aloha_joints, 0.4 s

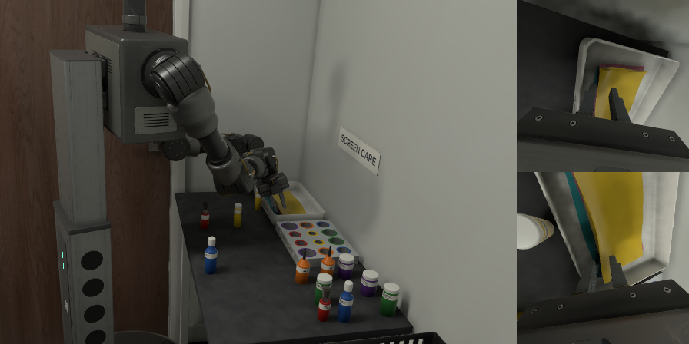R joints 31 -7 -47 63 9 -79 -35, 589 -15 44, 36 -11 -93, 88 -28 37, 24. L joints 25 -8 -4 67 3 -71 76, 640 148 43, 36 -11 -93, 88 -28 38, 24. Torso joints 852. Base. Camera -414 -1382 797, 51 78 -34, 85 -52 7
[0.437, -0.133, -0.078, 1.176, 0.049, -1.244, 1.323, 0.22, 0.538, -0.118, -0.818, 1.096, 0.154, -1.376, -0.610, 0.22, 0.852, 0.000, 0.000, 0.000]

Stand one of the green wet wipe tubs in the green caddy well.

[0.427, -0.132, -0.081, 1.216, 0.052, -1.272, 1.322, 0.22, 0.535, -0.110, -0.826, 1.137, 0.158, -1.408, -0.609, 0.22, 0.852, 0.000, 0.000, 0.000]
